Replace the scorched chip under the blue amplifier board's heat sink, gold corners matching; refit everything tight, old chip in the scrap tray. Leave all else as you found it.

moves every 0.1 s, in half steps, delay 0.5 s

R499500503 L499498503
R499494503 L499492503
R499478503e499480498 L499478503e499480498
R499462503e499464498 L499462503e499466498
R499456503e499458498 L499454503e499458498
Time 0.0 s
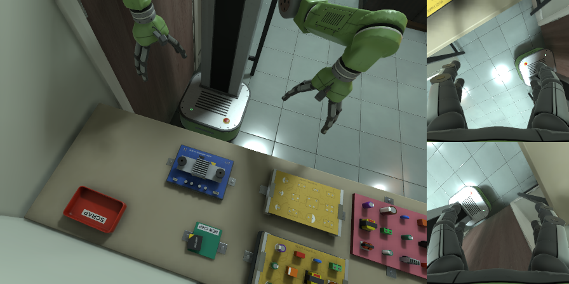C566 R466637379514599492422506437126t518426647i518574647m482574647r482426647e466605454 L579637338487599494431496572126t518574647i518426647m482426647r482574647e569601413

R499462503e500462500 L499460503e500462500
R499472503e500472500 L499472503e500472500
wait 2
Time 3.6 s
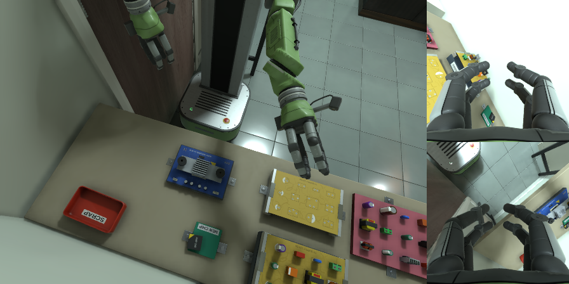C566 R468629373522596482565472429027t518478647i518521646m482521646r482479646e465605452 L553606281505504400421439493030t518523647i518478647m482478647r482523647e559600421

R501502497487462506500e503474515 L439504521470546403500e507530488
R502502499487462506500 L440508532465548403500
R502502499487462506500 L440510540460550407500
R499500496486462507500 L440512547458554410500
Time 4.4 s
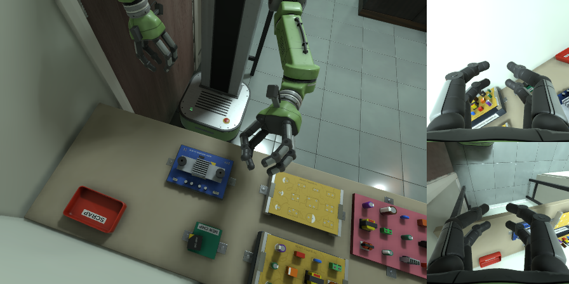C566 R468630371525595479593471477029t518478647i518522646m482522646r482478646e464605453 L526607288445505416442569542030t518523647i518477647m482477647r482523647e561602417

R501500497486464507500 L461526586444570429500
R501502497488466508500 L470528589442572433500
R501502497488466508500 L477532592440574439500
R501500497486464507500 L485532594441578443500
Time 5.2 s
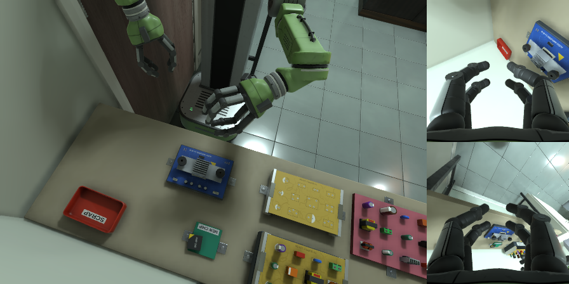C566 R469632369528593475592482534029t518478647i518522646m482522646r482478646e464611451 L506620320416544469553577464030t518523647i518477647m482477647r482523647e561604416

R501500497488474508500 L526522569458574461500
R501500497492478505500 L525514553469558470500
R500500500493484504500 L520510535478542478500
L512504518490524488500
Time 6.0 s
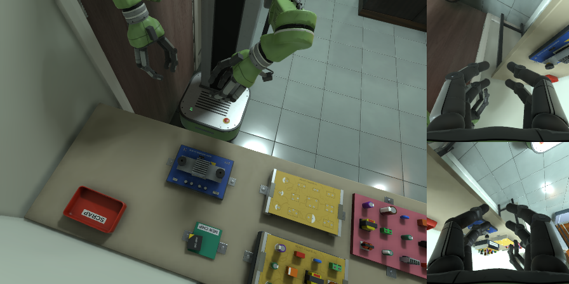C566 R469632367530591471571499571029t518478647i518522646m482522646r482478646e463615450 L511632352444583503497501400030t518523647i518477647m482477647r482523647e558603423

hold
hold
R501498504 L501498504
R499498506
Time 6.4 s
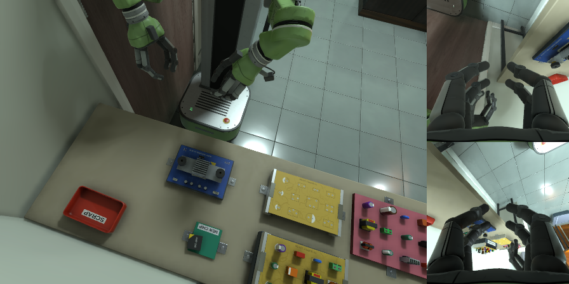C566 R469632367530591470570500571029t518478647i518522646m482522646r482478646e463616450 L512632352446584504494500400030t518523647i518477647m482477647r482523647e558602423

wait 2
R501498502 L499498503
hold
B503502500
L501498502 B510506501
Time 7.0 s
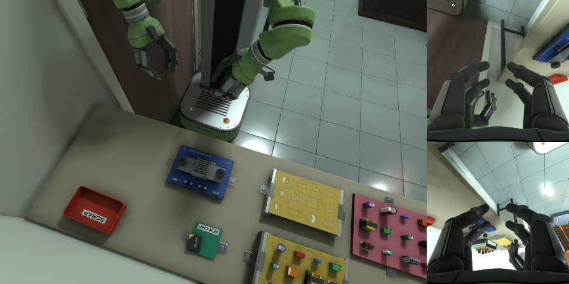C566 R469632367530591470570500571029t518478647i518522646m482522646r482478646e463616450 L512632353446584504494501400030t518523647i518477647m482477647r482523647e558602423

B521513502
B532521504
B541527505
B547531505
B551533505
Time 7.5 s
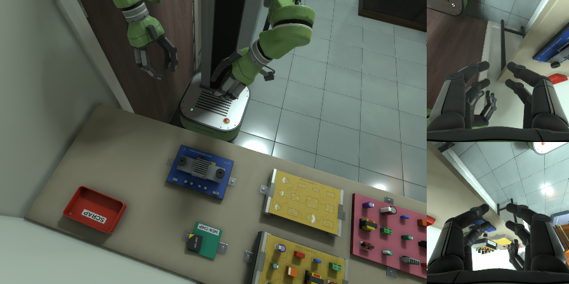C566 R469632366530591470570500571029t518478647i518522646m482522646r482478646e464616448 L512631352446584503494500400030t518523647i518477647m482477647r482523647e559602421

B553534506
B551533506
B547531505
B541526504
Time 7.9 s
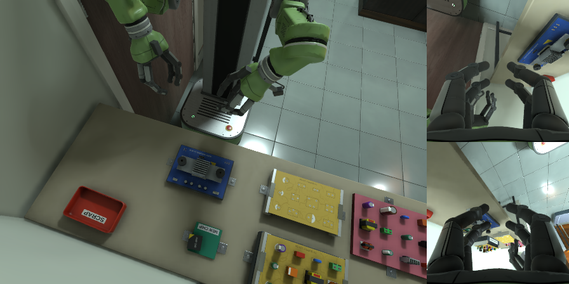C566 R476632346531591471569500572029t518478647i518522646m482522646r482478646e469616429 L519632332446584503495500400030t518523647i518477647m482477647r482523647e564602403

B533521504
B523515503
B511508501
hold
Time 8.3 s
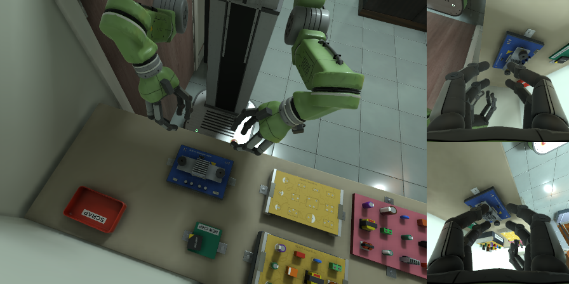C566 R484632319531591472568500573029t518478647i518522646m482522646r482478646e476615403 L527632306446584502497501400030t518523647i518477647m482477647r482523647e571602378

hold
hold
hold
hold
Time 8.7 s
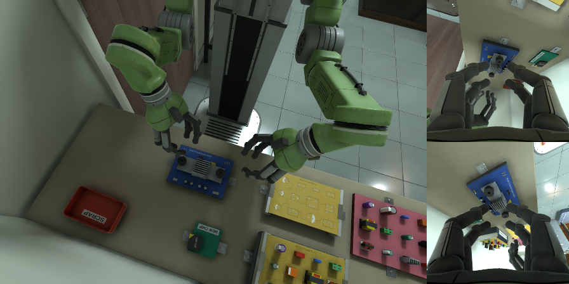C566 R489633306531591472567500574029t518478647i518522646m482522646r482478646e479616390 L532632293445584502498501400030t518523647i518477647m482477647r482523647e575602367

hold
hold
hold
hold
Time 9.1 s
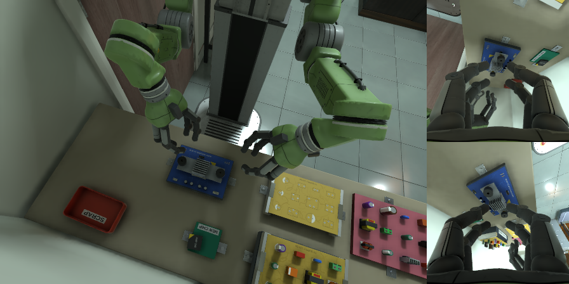C566 R488632308531591471567500574029t518478647i518522646m482522646r482478646e479615390 L531631295446584502498500400030t518523647i518477647m482477647r482523647e575602367

R499500503500502500500 L496498505
R498510494497510499500 L486508500500506500500
R498520487494520499500 L471518500500512500500
R498528482492528496500 L452530500500518500500
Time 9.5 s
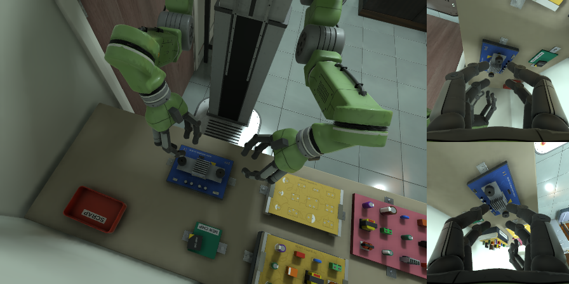C566 R488632307531591472567500574029t518478647i518522646m482522646r482478646e479615390 L532632294446584502498501400030t518523647i518477647m482477647r482523647e575602366

R498534482491534494500 L438536500499522498500
R498536482488536493500 L435540502497524499500
R498534482488534493500 L439536502498522501500
R496526486491528494500 L453528502499518503500
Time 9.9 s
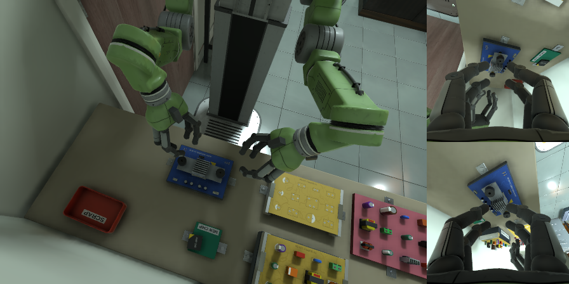C566 R488634306529590468573501569029t518478647i518522646m482522646r482478646e480618391 L529634295446584504493501400030t518523647i518477647m482477647r482523647e574603365

R498520489492522496500 L468518502498512501500
L484510501
R501502502497504499500 L497502502
hold
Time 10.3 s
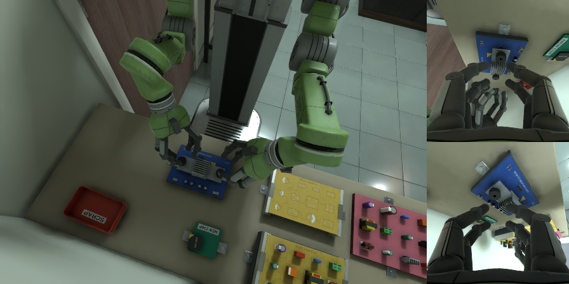C566 R488642301524586455587501549029t518478647i518522646m482522646r482478646e481624397 L515642294448584513476500403030t518523647i518477647m482477647r482523647e569605359

hold
hold
hold
hold
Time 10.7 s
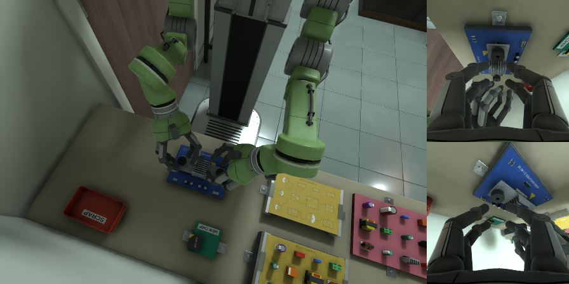C566 R487645299521584450592500539029t518478647i518522646m482522646r482478646e482625400 L511645294448584516471500404030t518523647i518477647m482477647r482523647e567606357

hold
hold
R501498502
R503500501
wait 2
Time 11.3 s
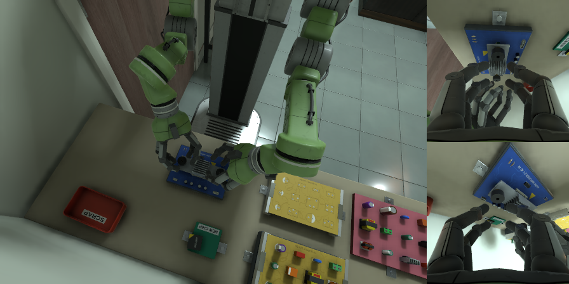C566 R487645299521584450592500539029t518478647i518522646m482522646r482478646e482625400 L511645294448584515471500404030t518523647i518477647m482477647r482523647e567606357

hold
R499510503 L501512502501502502500
R499522506500502500500 L501526502
R499528506 L501530502500502500500
R499524503 L501524502
R501514502 L499512503500500500500
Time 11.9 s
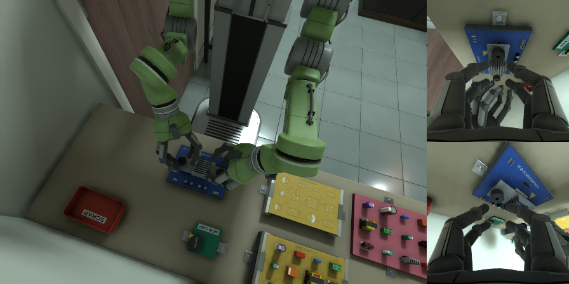C566 R487645299521584450592500539029t518478647i518522646m482522646r482478646e482625400 L511645294448584515471500404030t518523647i518477647m482477647r482523647e567606357

hold
L501500502
hold
Rt500503500i500498500m500498500r500502500 Lt500497500i500503500m500503500r500497500
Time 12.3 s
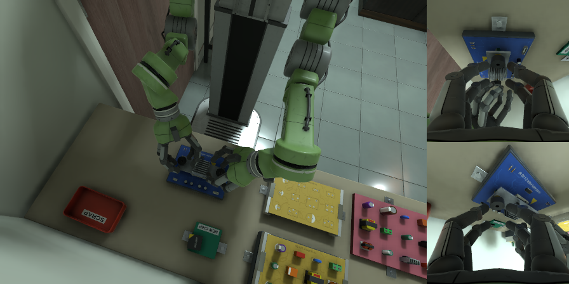C566 R487650299521584450592500539029t518478647i518522646m482522646r482478646e482626402 L511650294448584517470500405030t518523647i518477647m482477647r482523647e568608357

Rt500508500i500492500m500492500r500508500 Lt500492500i500509500m500509500r500491500
Rt500503499i500496499m500496499r500504499 Lt500496500i500503500m500503500r500497500
Rt500512495i500482493m500482493r500518493 Lt500491496i500515494m500514494r500486494
Rt500524488i500467482m500469483r500531483 Lt500479489i500533483m500529484r500471484
Rt500532481i500457472m500462474r500538474 Lt500468481i500545469m500540472r500460472
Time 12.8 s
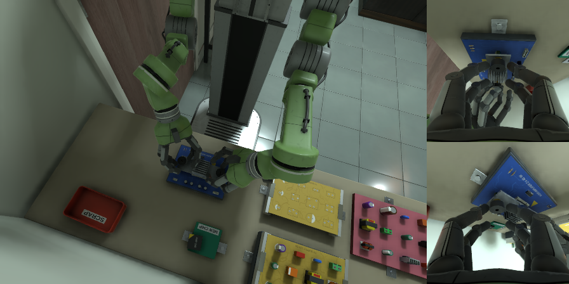C566 R487651299521584450592500539028t518478647i518522646m482522646r482478646e482627402 L511651294448584517470500405029t518523647i518478647m482478647r482522647e568608357

R499498503500498500500t500531482i500459473m500472481r500528481 L499496503500498500500i500544471m500530479r500470479
R499496503499488498500t500534482i500457473m500471481r500529481 L499496503500488500500t500473487i500539478m500524487r500476487
R502496503499474498500t500533482i500456472 L499496503498474501500t500479491i500531485m500516493r500484493
R503496505500460500500 L499496503498460501500t500482493i500528488m500512495r500487495
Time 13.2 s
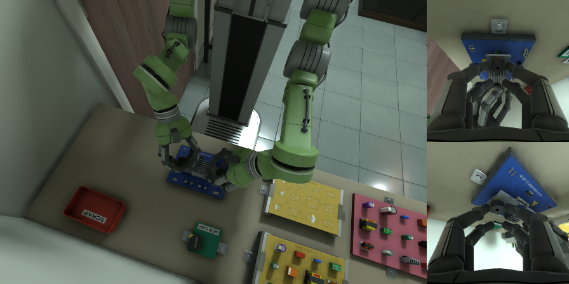C566 R487651299521584450592500539021t518481646i518518645m482506641r482494641e482627402 L511651294448584517470500405022t518518646i518481646m482493641r482507641e568608357

R503498505500448500500 L500496500500448500500t500485495i500523491m500509496r500491496
R503498505500442500500 L500498500500442500500t500481492i500528487m500513493r500486493
R503496505500440500500 L500498500500440500500t500478490i500533484m500518490r500482490
R503498505500442500500 L500498500500440500500t500481492i500528487m500514493r500486493
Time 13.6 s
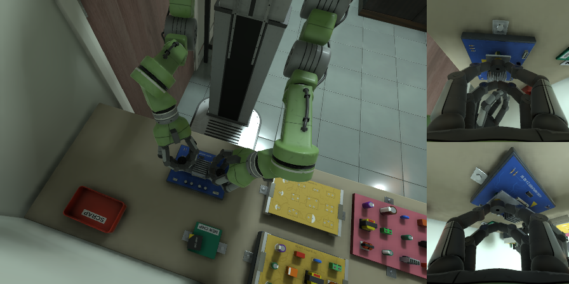C566 R487651299528584453586500550019t519482645i518518645m482505641r482495641e481626401 L511651294446584509483500401020t519518646i518482646m482495642r482505642e569609360

R501498504500444500500 L500498500500444500500t500478490i500533484m500518490r500482490
R501496504500454500500 L500498500498454501500t500481492i500528487m500514493r500487493
R501496504500466500500 L500498500498466501500t500478490i500532484m500518490r500482490
R501498502500482500500 L500498500500482500500t499475488i500537480m500522487r500478487
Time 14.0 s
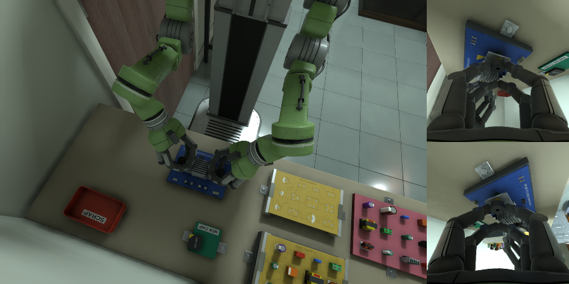C566 R488651300543584466562500578019t519482645i518518645m482505641r482495641e478624393 L511651293446584490520500402021t519518646i518482646m482495642r482505642e571613371

Lt499472485i500540476m500526483r500475483
Lt499469483i500544472m500529480r500471480
Lt500468481i500545470m500530478r500470478
Rt500525488i500464480m500477486r500523486 Lt500475488i500536480m500524485r500476485
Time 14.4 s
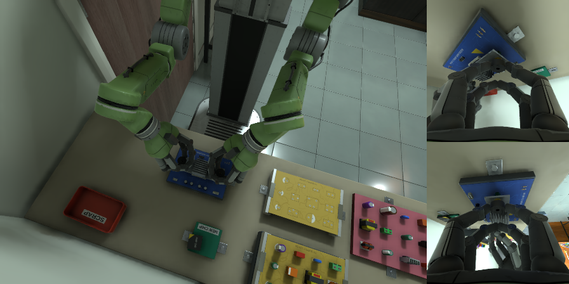C566 R489651301552583483530500595019t519483645i518518645m482505641r482495641e475620384 L512651292454584471553500415020t519518646i518482646m482495642r482505642e573614378

R499498503501498502500t500509497i500486495m500492496r500508496 Lt500491497i500514495m500509496r500491496
R499498503501496502500t500499500i500500501m500500501r500500501 L498496501500504500500t500501500i500500501m500499500r500501500
R501498502500496500500t500499500i500501500m500501500r500499500 L498498501500508500500t500502500i500499500m500499500r500501500
R501498502500496500500t500499500i500501500m500501500r500499500 L498498501500510500500t500502500i500499500m500499500r500501500
Rt500498499i500501499m500501499r500499499 L499498503500520500500t500502500i500499499m500498500r500502500
R501498502500502500500i500501499m500501499r500499499 L499498503498534501500t500502500i500497500m500498500r500502500
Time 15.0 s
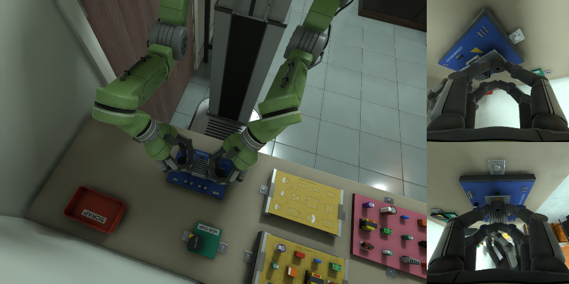C566 R489651301552584484529500596020t519482645i518518646m482505641r482495641e475619383 L512651292454584471554500416020t518517646i518482646m482495642r482505642e573614378

R501498502500506500500i500501499 L501500504500552500500t500502500
Rt500501500i500501500 L502502506500568500500t500501500i500499500m500498500r500502500
R499500503m500503501r500497501 L501500504500574500500t500499500m500491502r500509502
R499500503500498500500t500500501m500509503r500491503 L501498504500572500500t500499500m500489503r500511503
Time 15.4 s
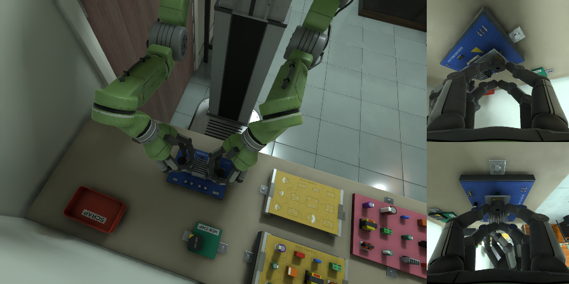C566 R489651301552584486527500596025t519480646i518521646m482507642r482493642e474619382 L511651292452584474549501413026t519521646i518479647m482493643r482507643e573614377

R499500503500500500500m500510504r500490504 L502496503500560500500m500489503r500510503
R503498505500502500500 L498498501500544500500t500501500m500493502r500507502
R518498517t500499501m500506502r500494502 L485498491499522498500
R530498521i500500501m500504502r500496502 L472498487m500498501
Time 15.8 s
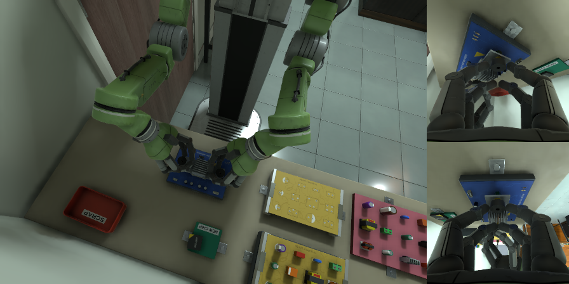C566 R489650301552584484529500596027t519479645i518522646m482508641r482492641e475619383 L511651293445584495510500401030t519523646i518477647m482491643r482510643e570612366

R520500487m500503501r500497501 L482498519500500500500
R495502453 L505498552i500507499
R456498466m500501500r500499500 L543500536
R431498507m500501500r500499500 L569500495i500501500
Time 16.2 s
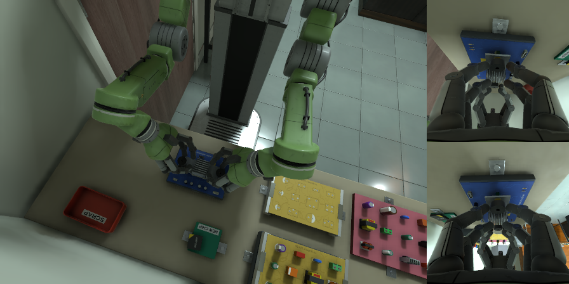C566 R490651302552584484530500596030t519476647i518522646m482518645r482482645e475620384 L510651293448584516470500405032t519523646i518475647m482479646r482521646e567608356

R446498550m500501500r500499500 L554502458t500491499
R491498566i500487497 L509500441t500488498
R542500539i500496499m500501500r500499500 L457496464t500497500
R569500495i500499500 L432498506
